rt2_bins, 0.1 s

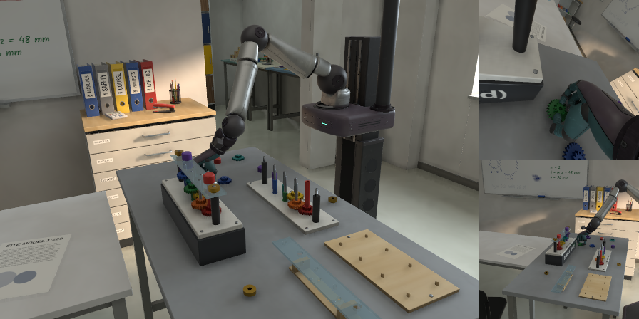R 642 51 11, 6 9 -99, 82 -58 0, 11, tips 17 28 106, 17 65 108, 7 43 69, -10 40 62, -21 40 56. Base. Camera 1013 1205 532, -39 -86 -34, -91 42 -4

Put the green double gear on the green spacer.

0 121 137 139 128 128 136 255 128 128 128 128 128 128 128 128 127 128 128 127 128 128 127 128 128 128
